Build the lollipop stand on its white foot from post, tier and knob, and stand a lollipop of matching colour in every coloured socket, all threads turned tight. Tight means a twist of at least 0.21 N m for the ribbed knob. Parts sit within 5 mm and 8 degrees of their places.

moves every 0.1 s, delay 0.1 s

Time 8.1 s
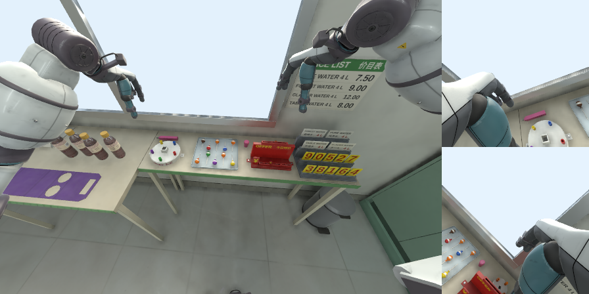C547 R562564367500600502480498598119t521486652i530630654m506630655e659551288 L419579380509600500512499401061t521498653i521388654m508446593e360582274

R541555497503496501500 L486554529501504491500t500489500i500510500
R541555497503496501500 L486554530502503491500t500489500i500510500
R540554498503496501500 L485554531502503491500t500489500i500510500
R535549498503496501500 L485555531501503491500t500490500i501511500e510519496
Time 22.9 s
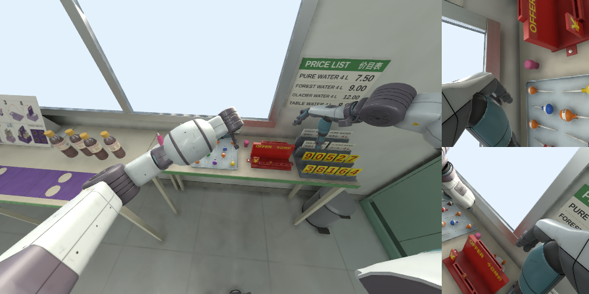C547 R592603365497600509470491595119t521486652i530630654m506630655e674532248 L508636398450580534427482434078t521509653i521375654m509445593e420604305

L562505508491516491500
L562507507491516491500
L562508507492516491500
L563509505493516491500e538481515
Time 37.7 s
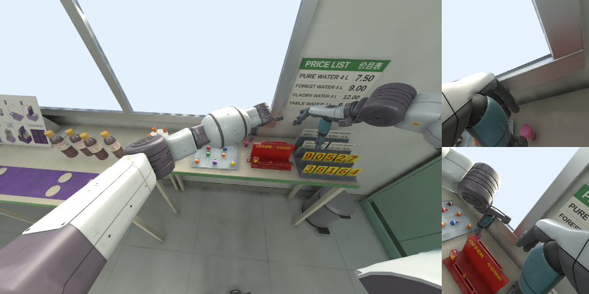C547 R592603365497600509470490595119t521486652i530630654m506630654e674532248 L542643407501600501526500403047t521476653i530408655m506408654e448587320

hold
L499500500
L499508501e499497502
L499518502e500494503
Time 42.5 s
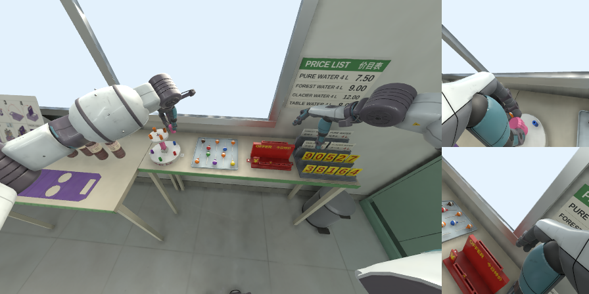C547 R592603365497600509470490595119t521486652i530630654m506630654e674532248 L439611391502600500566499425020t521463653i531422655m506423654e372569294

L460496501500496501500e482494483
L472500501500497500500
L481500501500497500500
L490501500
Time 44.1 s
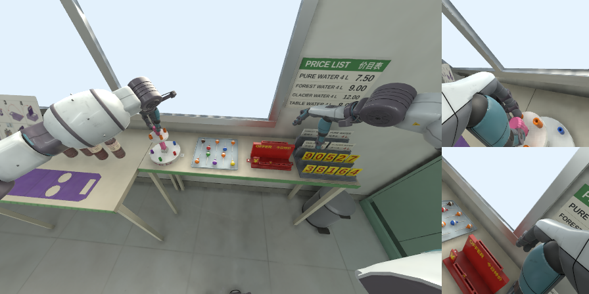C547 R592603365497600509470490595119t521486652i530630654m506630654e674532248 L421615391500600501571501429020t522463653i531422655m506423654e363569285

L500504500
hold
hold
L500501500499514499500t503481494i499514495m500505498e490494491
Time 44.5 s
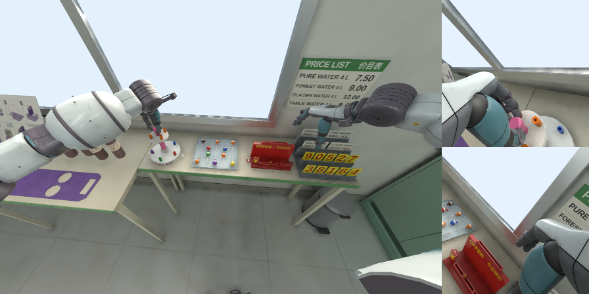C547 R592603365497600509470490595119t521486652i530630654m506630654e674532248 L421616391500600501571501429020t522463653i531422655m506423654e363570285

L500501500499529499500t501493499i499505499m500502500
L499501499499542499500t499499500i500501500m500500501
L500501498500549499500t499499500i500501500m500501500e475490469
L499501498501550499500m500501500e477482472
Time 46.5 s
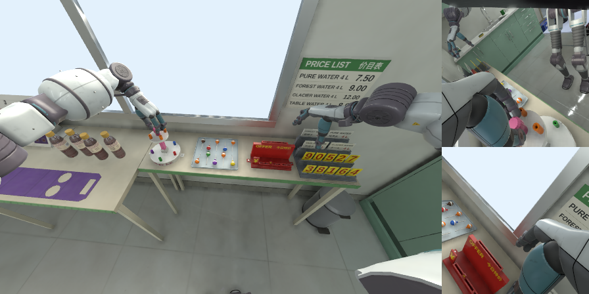C547 R592603365497600509470491595119t521486652i530630654m506630654e674532248 L420616390502600501413501550022t523464653i530421654m506422654e372556298

L499499500499522501500m500502500
Lt499495499
L499500499t499494498i500503499m500502499
Lt499494499
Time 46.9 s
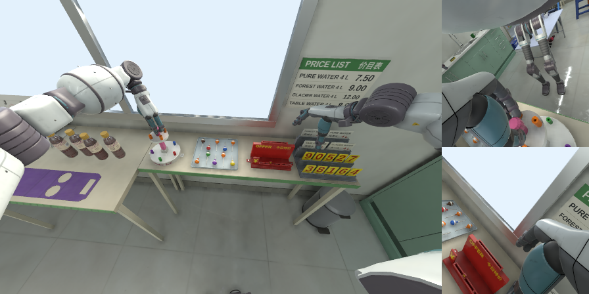C547 R592603365497600509470490595119t521486652i530630654m506630655e674532248 L420616390502600500429501571022t522464653i530422654m506422655e381555306

Lt500496499
Lt500499500i500501500m500501500
Lt500501500i500499500m500500501
Lm500499500
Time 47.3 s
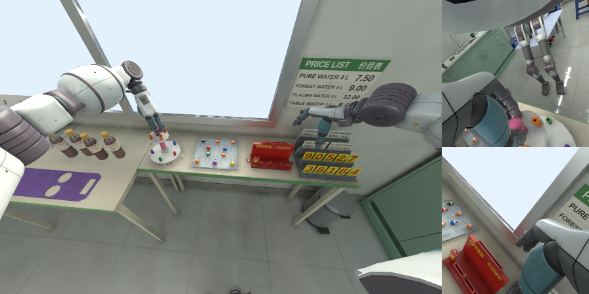C547 R592603365497600509470490595119t521486652i530630654m506630654e674532248 L420616390501600500429501571023t523465653i530421654m506422655e381555306

L500500500500497501500t500501500i500499500m500499500
L500500500500486501500t500501500i500499500m500498500
L500500499500474500500t500503500i500497500m500496500
L499500499500462500500t500506500i500493500m500492500e466504471
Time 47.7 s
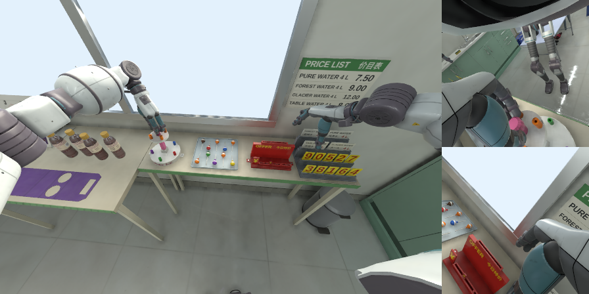C547 R592603365497600509470490595119t521486652i530630654m506630654e674532248 L420616390500600500421500561026t522466653i530420654m506420655e379555304

L500500499500453499500t499506500m500493500
L500499499501449499500t499503500i500496500e455501456
L500499499501448499500
L501499499501451499500e464494458
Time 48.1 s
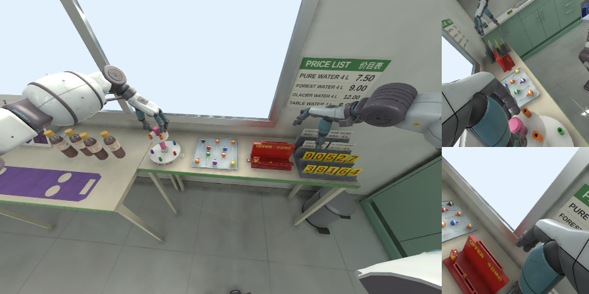C547 R592603365497600509470490595119t521486652i530630654m506630654e674532248 L421616390499600499400499500039t522472653i530413654m506413655e365556291

L502499500501455499500e470486464
L501499500502459499500
L501501500501463499500e482485476
L501500500501465499500
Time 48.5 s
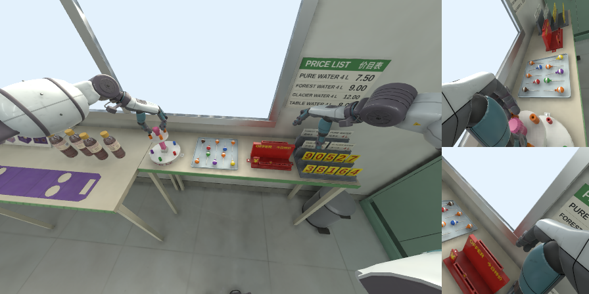C547 R592603365497600509470490595119t521486652i530630654m506630655e674532248 L421616390500600499419499441039t522472653i530413654m506413655e353551277

L501499501501466499500
L501502500501467500500e493496490
L500500501501468500500e496510493
L500500501501466500500e500527495
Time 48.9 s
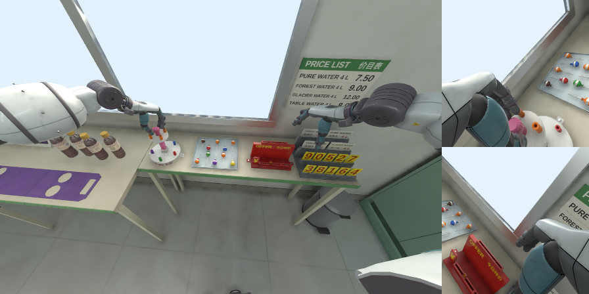C547 R592603365497600509470490595119t521486652i530630654m506630654e674532248 L422616390501600499455500410039t521472653i530413654m506413655e349547272

L500500501501463501500e505539499
L500500501501459501500e512544506
L500501501500454501500
L500501502500450501500
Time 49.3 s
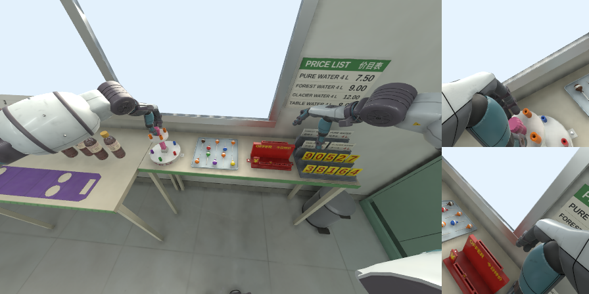C547 R592603365497600509470490595119t521486652i530630654m506630654e674532248 L422616390502600500508499400039t521472653i530413654m506413655e351561272

L500499502500448502500
L500501501499448502500t500495500i500502500m500504500
L499500501499448502500t500493500i500504500m500506500e538512540
L499501501499450502500i500504500m500506500
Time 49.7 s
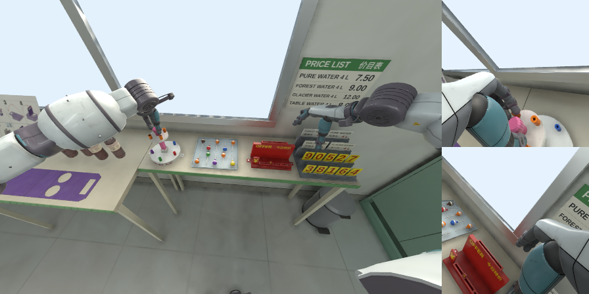C547 R592603365497600509470490595119t521486652i530630654m506630654e674532248 L421616391503600500573498431035t522470653i530414654m506415655e361568283

L500500500499457502500t500495500i500504500m500505500e532497534
L500501500499468502500t500496500i500504500e522483527
L499498500499483502500i500504500e511480516
L499498500499499502500t500496499m500502499e500480505
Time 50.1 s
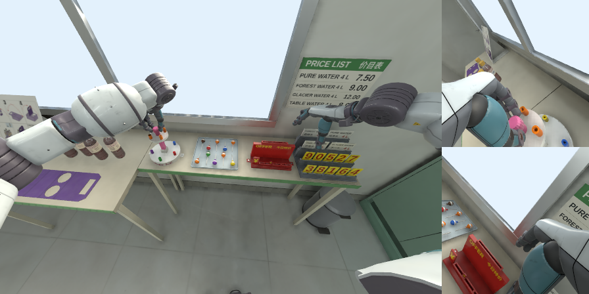C547 R592603365497600509470490595119t521486652i530630654m506630654e674532248 L421616391502600501598498479024t522464654i530419655m506420655e373568296

L500500499499517501500t501490497i499505498m500504498e486475494
L500500499500531500500t501490497
L500500499500542499500i500506499m500505499e467485471
L501500499500549499500t500492498i500506499
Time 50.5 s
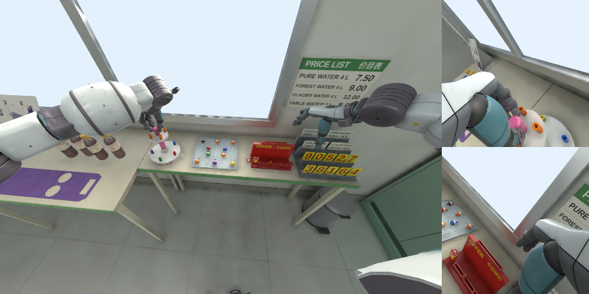C547 R592603365497600509470490595119t521486652i530630654m506630654e674532248 L421617391500600500588500453021t522462653i529420654m506421654e368559294

L500499498500552499500
L500499498501552499500m500503499
L500499499501550498500t499493499i500504499
L500500499501548498500t499494499i500503499
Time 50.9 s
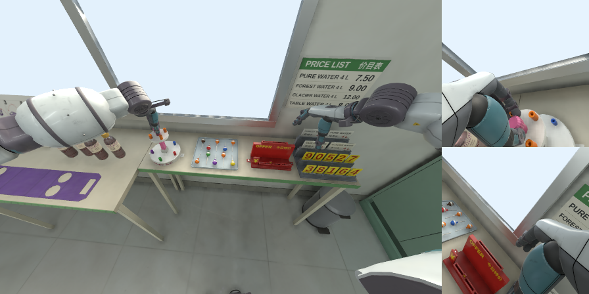C547 R592603365497600509470490595119t521486652i530630654m506630654e674532248 L422617391500600499534499406021t522463653i530420654m505422655e356556280

L500500499501545498500t499495499m501502499e484493477
L500500499501542498500t499496499i500502500e489480487
L500499499500539498500t498497499m500501500e494472496
L498499500500535498500
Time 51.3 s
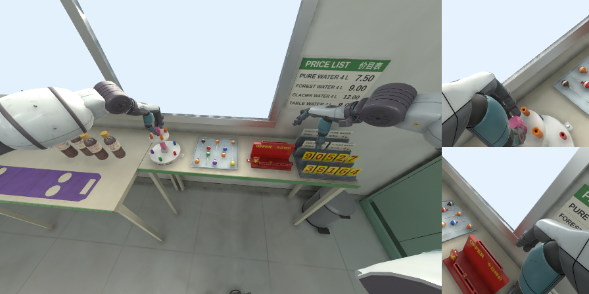C547 R592603365497600509470490595119t521486652i530630654m506630654e674532248 L422616390500600500473500404022t522463653i530420655m506422655e349552272

L499500500500534498500t498497499i500501499e501497502
L499500500500533499500t499498499
L500499500500533499500e508504512
L500500500500534499500t499496499i500502500
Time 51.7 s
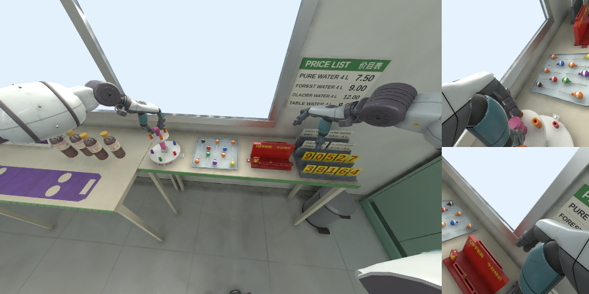C547 R592603365497600509470490595119t521486652i530630654m506630654e674532248 L421616390500600500432500427023t521464653i530420654m505422655e350548272

L500500500500537499500t500493499i500504500m501503499
L500500499499541500500t500492498i500505499e521512527
L499500500499545500500i500504499
L499500501499549500500t500495499i500503499e535506541
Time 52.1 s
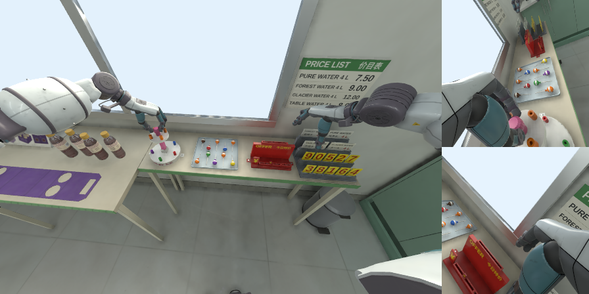C547 R592603365497600509470490595119t521486652i530630654m506630654e674532248 L421616390500600501404501473021t521463653i530420655m506422655e355553280

L500500501499551500500i500502499
L500500500499552500500t499496499m500502499e544498545
L500500500499548501500
L500500500499541501500
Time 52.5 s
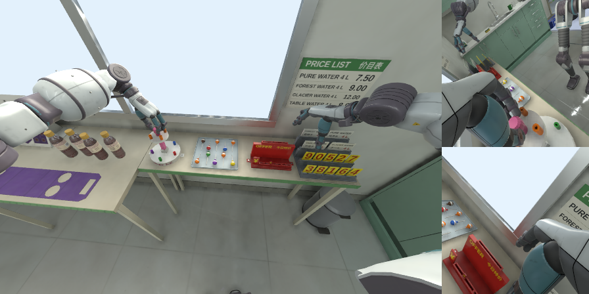C547 R592603365497600509470491595119t521486652i530630654m506630654e674532248 L420616390502600501410501543022t521463653i530420654m506422655e370554296

L501500500499529501500t500494499m500503499
L500499500499514501500i500503500
hold
Li499504499
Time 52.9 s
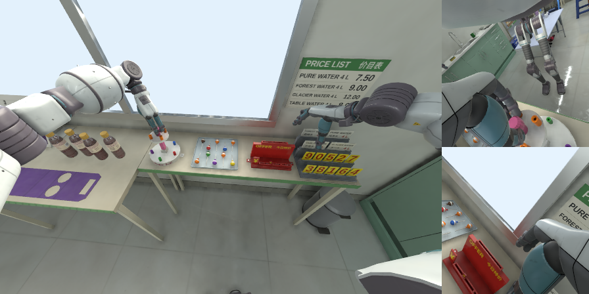C547 R592603365497600509470490595119t521486652i530630654m506630654e674532248 L420616390501600500429501571021t522463653i530420655m506422655e380554305

L500500500t499495499i499503499
Lt500498499i500501499m500501499
L501500500t500499500i501500500m500499500
Lt500501500i501499500
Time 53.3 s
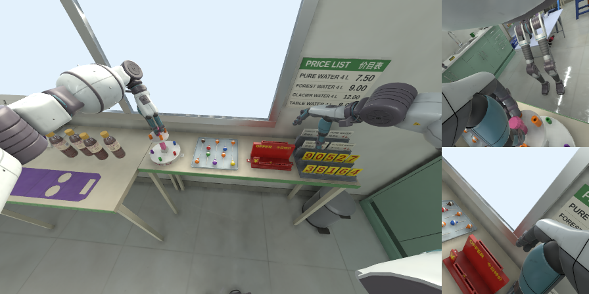C547 R592603365497600509470490595119t521486652i530630654m506630654e674532248 L420616390501600500429501570022t521463653i530420654m505421655e381553306

Lm500499500
L500500500500492500500t500501500i500499500m500499500e493498495
L500500500500478500500t500501500i500498500m500498500
L500500499500463500500t500505500i500495500m500495500
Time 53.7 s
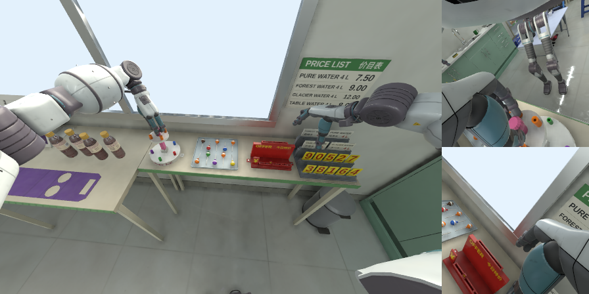C547 R592603365497600509470490595119t521486652i530630654m506630654e674532248 L420616390500600500424500565025t521465653i531418655m505420655e380553305

L500501498500452500500t500507500i499494500m500492500e458503462
L500500499500446500500
L500498499501446499500m500497499e456496453
L501500499501449499500e461490456
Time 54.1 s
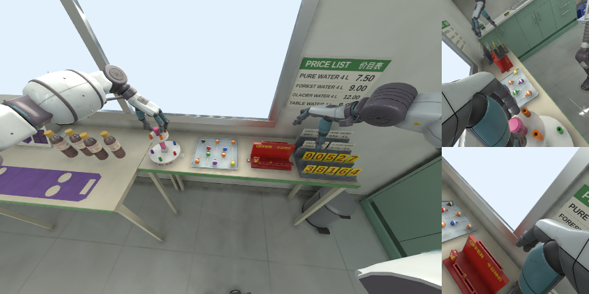C547 R592603365497600509470490595119t521486652i530630654m506630654e674532248 L421616390499600499400499502038t521471653i530412655m505412655e366554292

L501499500502455499500e469484463
L502500500502459499500
L501499501502462499500
L501501500501466499500e487484483
